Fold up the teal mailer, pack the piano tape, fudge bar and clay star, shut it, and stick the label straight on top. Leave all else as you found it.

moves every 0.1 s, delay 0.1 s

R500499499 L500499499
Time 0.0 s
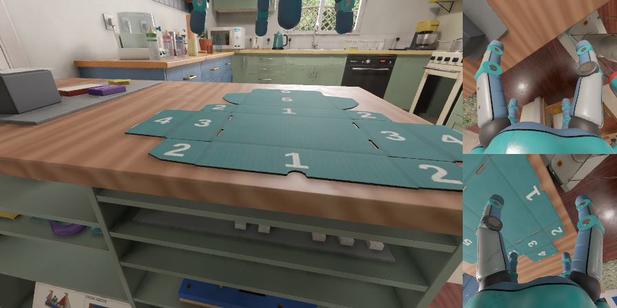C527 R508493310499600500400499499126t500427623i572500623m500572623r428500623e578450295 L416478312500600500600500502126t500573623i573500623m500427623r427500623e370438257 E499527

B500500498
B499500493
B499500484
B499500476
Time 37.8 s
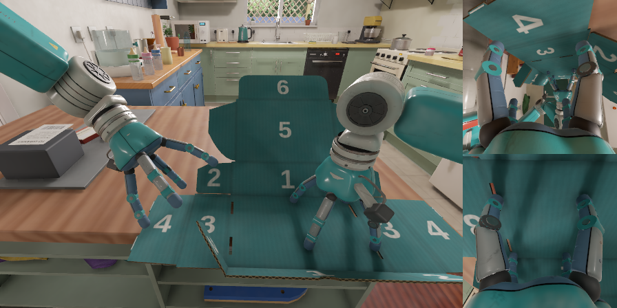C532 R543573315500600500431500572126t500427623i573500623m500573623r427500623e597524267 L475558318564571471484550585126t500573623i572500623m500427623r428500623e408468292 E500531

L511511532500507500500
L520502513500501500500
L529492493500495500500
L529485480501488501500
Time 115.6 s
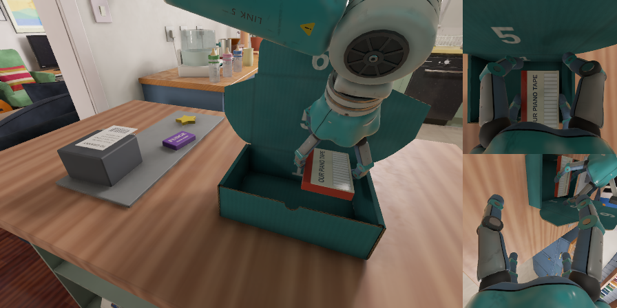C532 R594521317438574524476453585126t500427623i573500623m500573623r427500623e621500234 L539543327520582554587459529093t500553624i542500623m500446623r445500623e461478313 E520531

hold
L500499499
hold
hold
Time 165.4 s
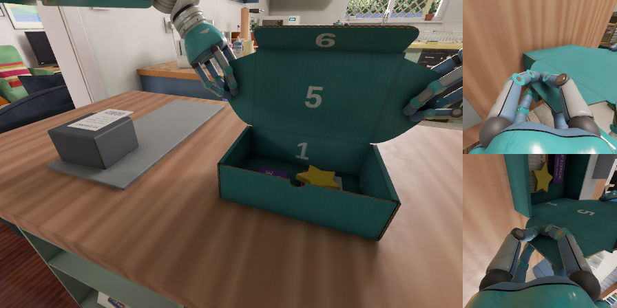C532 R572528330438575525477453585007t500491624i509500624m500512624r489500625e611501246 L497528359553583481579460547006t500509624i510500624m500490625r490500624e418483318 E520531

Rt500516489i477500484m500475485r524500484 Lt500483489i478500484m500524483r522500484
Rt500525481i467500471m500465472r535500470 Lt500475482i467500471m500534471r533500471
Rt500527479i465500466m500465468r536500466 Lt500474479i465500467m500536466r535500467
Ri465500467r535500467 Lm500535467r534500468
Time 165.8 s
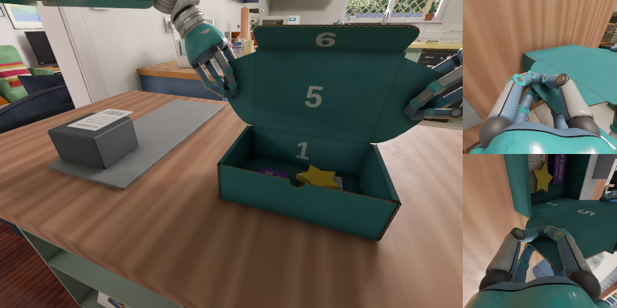C532 R572528331438575525477453585001t500494622i507500623m500508622r492500623e611501246 L497529359553583481579460547001t500507622i507500623m500493623r492500622e418483317 E520531

Rt500525480 Lt500475480
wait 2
Le498489501
Le499480503
L500498499e501478503
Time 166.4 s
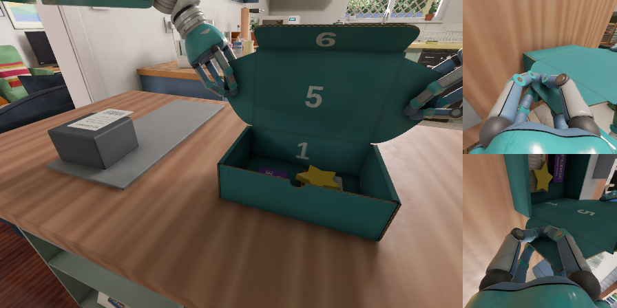C532 R572528330438575525477453585001t500494622i507500623m500508622r492500623e611501246 L497529359553583481579461547001t500507622i507500623m500493623r493500622e418481318 E520531

Le500479501
Le502478501
Le504478501
L499498499e505480501
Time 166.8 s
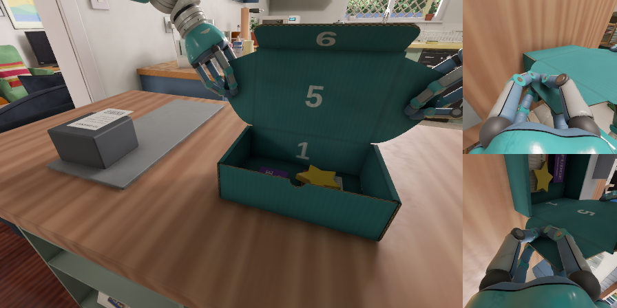C532 R572528330438575525477453585001t500494622i507500623m500508622r492500623e611501246 L497529359553583481579460547001t500507622i507500622m500493623r493500622e418472319 E520531

Re500498500 L499499498e506482500
Le507482500
Le509482500
Le509482499
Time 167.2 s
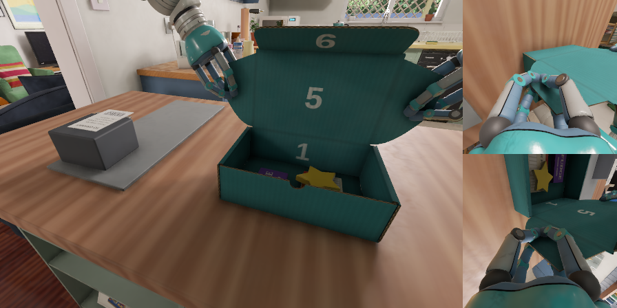C532 R572528330438575525477453585001t500494622i507500623m500508622r492500623e611501246 L497528359553583481579460547001t500507622i507500622m500493623r493500622e421463319 E520531

Le511484500
Le512485499
L500499499e513485498
R498499495500508500500i466499467r536499467 L499499494500492500500e502480496
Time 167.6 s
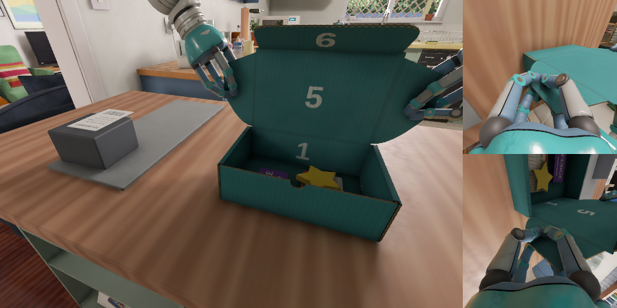C532 R572528330438575525477453585001t500494622i507500623m500508622r492500623e611501246 L497529359553583481579460547001t500507622i507500622m500493623r493500622e425456318 E520531

R495499487500522500500i466499467r536499467 L497500485500477501500
R491500479500533500500i466499467r535499467 L498501476500467501500
R488501475501537500500i466499467r535499467e515521464 L501502471501462500500
R486501477501537501500i465499467r536499467e501528473 L503502471501462499500
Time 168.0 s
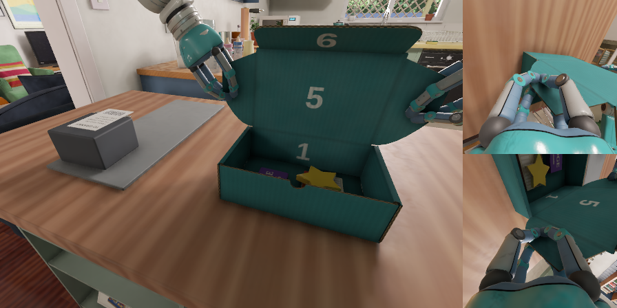C532 R570528325452575546508452587001t500494622i507500623m500508622r492500623e618508233 L497529353556583502557460571000t500506622i507500623m500493623r493500622e424438313 E520531

R486500482501532501500i465499467r536499466e492527484 L504502474500467499500
R487499486501528501500i465499467r536499466 L505501478500472499500
R487499488501527501500i465498467r536498466 L506501479500473499500e538480486
R485500488502531501500i465498467r536498466 L509502476501469498500e542486486
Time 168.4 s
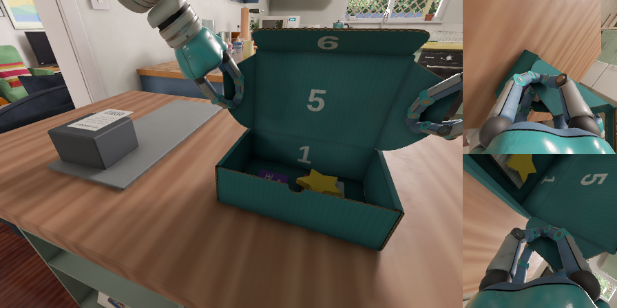C532 R566529319477573565547450573001t500494622i507500623m500508622r492500623e614518228 L498529345550581530516457589000t500506622i507500622m500493623r493500622e438425307 E520531

R482501488504535501500i465498467r536498466 L511503474502466498500e543493487
R482501489505536501500i465498467r536498466 L513503474503465497500e537503493
R482501492505534501500i465498467r536498466 L514503476503466496500e528513500
R484501494506530501500i465498467r536498466 L513504479504471495500e523520505
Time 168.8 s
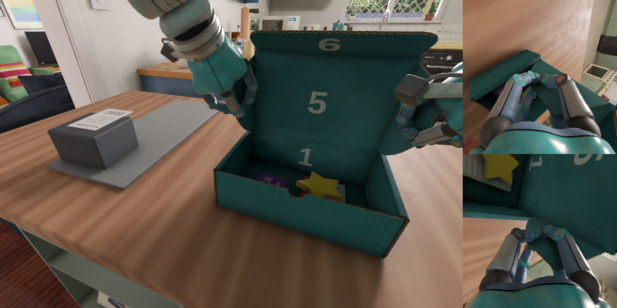C532 R561530315507569572573447543001t500494622i507500623m500508622r492500623e604525232 L502530338535578553475454585000t500507622i507500622m500493623r493500622e450424303 E520531

R486503494509524500500t500524481i465498467r536498466 L511506481506477495500
R490506492514514498500i465498467m499466469r536498466 L506510482511487494500
R493510489517505495500i465498467m499466469r536498466 L501513484516497493500
R496512489518499493500i465498467m499466469r536498466 L499515486518502493500
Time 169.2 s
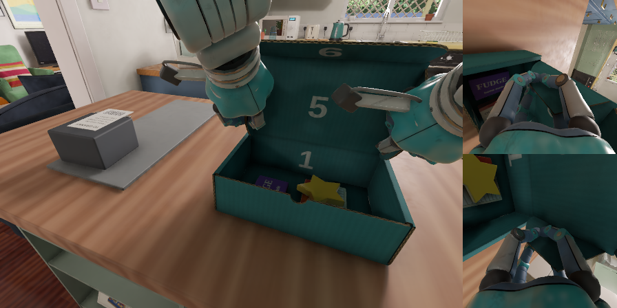C532 R556532311534555577582443504001t500494622i507500623m500508622r492500623e592533231 L504532331520565573443447563001t500507622i507500622m500493623r493500622e462436305 E520531

R497512490517496493500i465498467m499466469r536498466e513506478 L499515488517504494500e518540507
R498511492514496494500i465498467m499466469r536498466 L500513490514504496500e509540509
R499509495510498495500i465498467m499466469r536498466 L500510492511503497500e504535508
R499505497505499497500i465498467m499466469r536498466 L502506494506502498500e503522504
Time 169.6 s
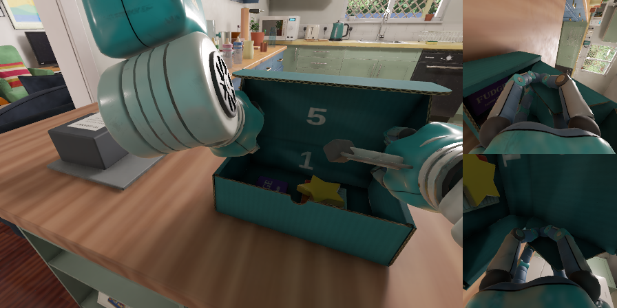C532 R555536308535533587576435494001t500494622i507500623m500508622r492500623e596535225 L503537328527546585441439552001t500507622i507500622m500493623r493500622e466448308 E520531

Ri465498467m499466469r536498466 Le502509501
Ri465498467m499466469r536498466 L504501497500501500500
Ri465498467m499466469r536498466 Lt500475481i465500466m501535468r533500469
Rt500519486i472498476m499472478r529498476
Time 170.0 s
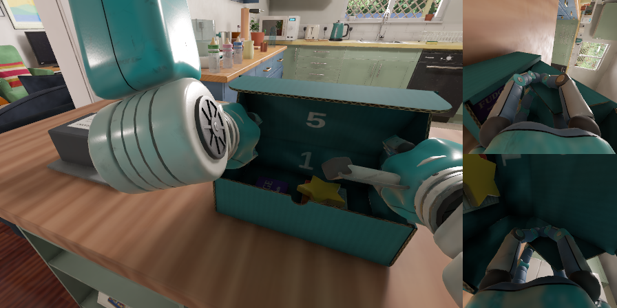C532 R555537308536528589574433491001t500494622i507500623m500508622r492500623e597535223 L502538327529540587440437549001t500507622i507500622m500493623r493500622e467453309 E520531

Rt500507496i489499494m500489494r511499494
R499500499t500499500i501500500m500501500r499500500
R499499498t500498500i502500500m500502500r498500500
R498498495t500497500i503500500m500503500r497500500
R494495485t500496499i504500499m500503499r497500499
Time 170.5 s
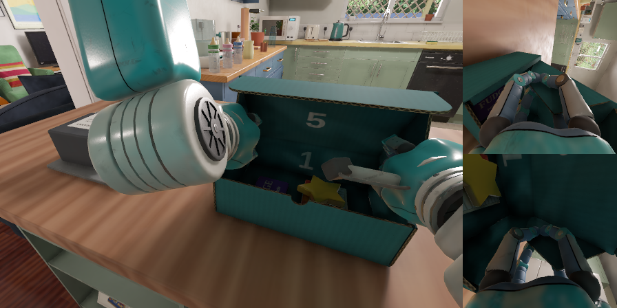C532 R554537307536528589574433492007t500491623i510500623m500511623r489500624e597535222 L502538327529540587440437549001t500507622i507500622m500493623r493500622e467453309 E520531

R491490474t500487500i513500500m500512500r488500500
R497484471495500502500t500480500i520500500m500523499r478500498e502502493
R509480476488500505500t500475501i525500501m500529499r469500497
R527476491480501508500t500474500i527500500m500528500r472500499
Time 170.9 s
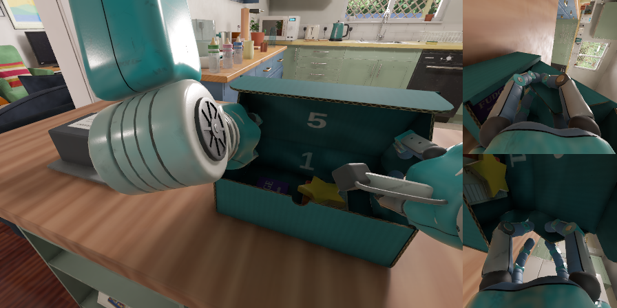C532 R553533297534534588576435496038t500475623i523500623m500526623r474500623e596537220 L503538327529540587440437549001t500507622i507500622m500493623r493500622e467453309 E520531

R540474503473501510500t500474500i528500500m500526500r475500500
R535474506475500509500t500481500i525500498r484500501e511481524
R520478503482501507500i515500497m500510500e508480526
R509480502487501506500e521463529
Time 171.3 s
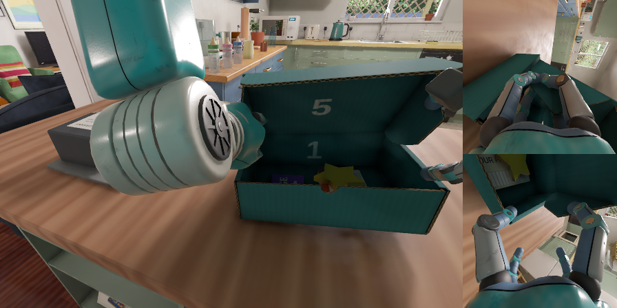C532 R565525297526567569583448519095t500445623i564500622m500554623r446500623e600531226 L504537326531540586440437550001t500507622i507500622m500492623r493500622e467452309 E520531

R508481501488503506500i497500500e537442529
R511481501488505507500i493500501e529449522
R511480501487505508500i489500502e518459516 Lt500475479i467500468m500537465
R507473502482505510500i485500503e514451520
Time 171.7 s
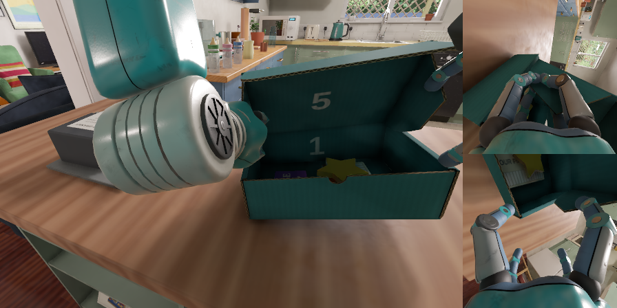C532 R566520297520583552586459531100t500443623i571500620m500557623r444500623e610512238 L505537326531540586440438550002t500507622i506500622m500491623r493500622e467453309 E520531

R504465503476506512500i483500503e510442524
R492463509476507512500i480500503e500441527
R474468517480507511500i479500503e484444532
R457476524487506509500i481500501e472449533
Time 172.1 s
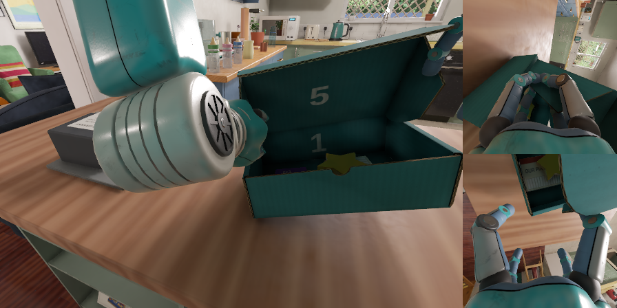C532 R561510299509598517590484541100t500443623i561500623m500557623r444500623e612489250 L504537327531539587438439550003t500508623i506500622m500491623r494500622e467452309 E520531

R445488528495504506500i489500500e464453531
R438499530498502503500i499500499e454460530
R435503532i507500499e443475529
R452505524498500500500i509500499e451491521
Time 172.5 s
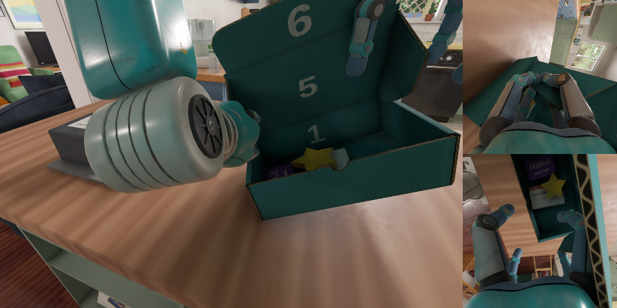C532 R539505310503600507593495537101t500443623i543500624m500557623r444500623e597469264 L502537328530539587436440549006t500510623i506500622m500490624r495500621e465453310 E520531

R474517512496500501500i512500499
R493518504496500502500i514500499m500494501
R500510502i512500499m500494501
Ri511500498m500494501
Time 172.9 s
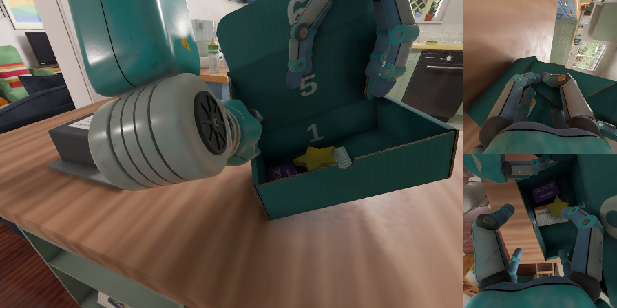C531 R529511314500600503592499539102t500443623i553500624m500559623r444500623e585470269 L503537328530540587438439549006t500510623i506500622m500490624r495500622e466453310 E520531

Ri509500498
Ri508500498m500495501
R500501502
R500501499
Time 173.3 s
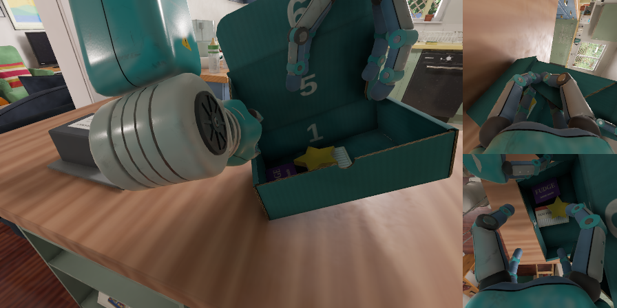C532 R528511313500600503592499539098t500443623i558500623m500554624r444500623e585470269 L503537328530540587438439549006t500510623i506500622m500490624r495500622e466452310 E520531

R500500496
R500499493i503500499m500502500
R500499492
R499499492i498500501
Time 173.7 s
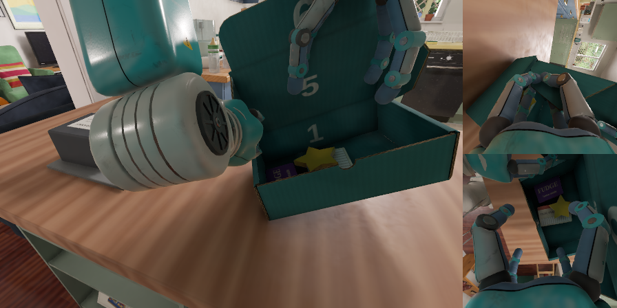C532 R528511311500600502592499538098t500443623i562500622m500555624r444500623e586471268 L503537327530539587438439549006t500509623i506500622m500490624r494500622e466452309 E520531

R499499491i495500501m500502500
R500499488
R500499486499500500500
R500499486e506496498
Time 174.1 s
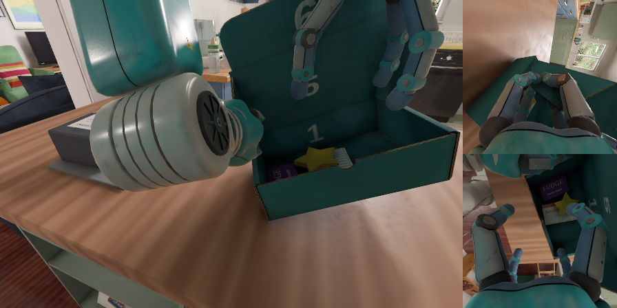C532 R528511306500600502592499538100t500443623i558500623m500556624r444500623e588471268 L504537327530539587438439549006t500509623i506500622m500490624r494500622e466452309 E520531

R500499486e508493497
R500499486e507493497
R500499486e507494497
R500499486
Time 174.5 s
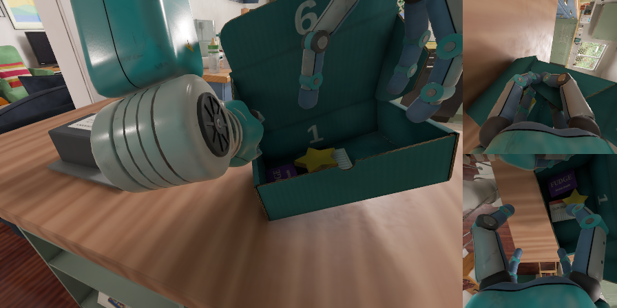C532 R529512299500600502592499538100t500443623i557500623m500557624r444500623e592469266 L504537327530539587438438549006t500509623i506500622m500490624r494500622e466453309 E520531

R500499486
R500498486
R500499485
R500498485
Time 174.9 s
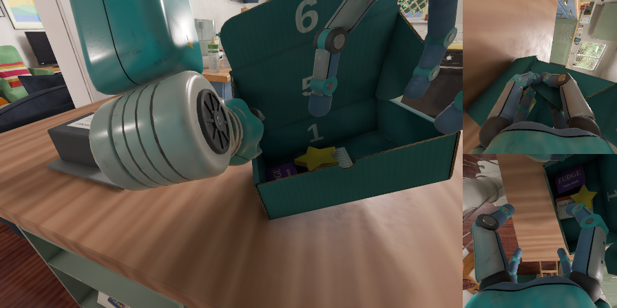C532 R529511293500600502592499538100t500443623i557500623m500557624r444500623e595468265 L504536327530539587438439549006t500509623i506500622m500490624r494500622e466452309 E520531

R499497484
R498496481
R497495479
R496493479
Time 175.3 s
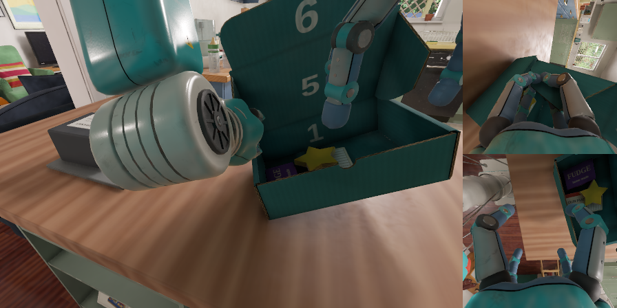C532 R529510286500600502592499538100t500443623i557500623m500557624r444500623e596468264 L504536327530539587438439549006t500509623i506500622m500490624r494500622e466452309 E520531

R496494484
R498496492
R499498498
hold
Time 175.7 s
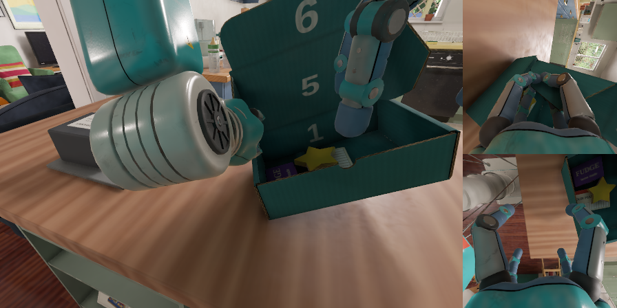C532 R528509281500600502592499538100t500443623i557500623m500557624r444500623e597467264 L504536327530539587438439549006t500509623i506500622m500490624r494500622e466452309 E520531

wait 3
R499499501
hold
hold
R499499500
hold
R499498500
R500491501e500487499 L500505498499500503500e504503499
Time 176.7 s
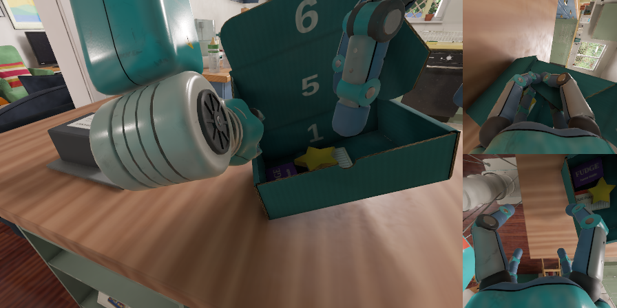C532 R528509281500600501592499538100t500443623i557500623m500557624r444500623e597467264 L504536327530539587438439549006t500509623i506500622m500490624r494500622e466452309 E520531

R501483502e501475498 L501504498498499502500e501505500
R501479503e500477498 L504504497498497501500e502506500
R500479503 L506503497498496500500e504506499
R501479503 L509503497499495500500e507506498
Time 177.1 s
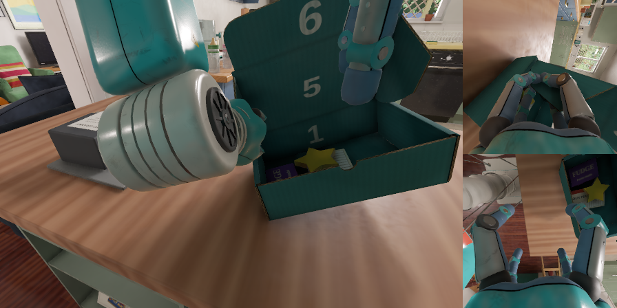C532 R528503282500600501592499538100t500443623i557500623m500557624r444500623e597460263 L504537327528540587436440548005t500509623i506500622m500491624r494500622e466453310 E520531

R502479503e499482497 L510503497499495499500e510508496
R502479503e499476496 L511503497500495500500e509508496
R501480503e499480496 L511502497500496500500e510508496
R500488502 L510502497501498501500t500475480r533500468
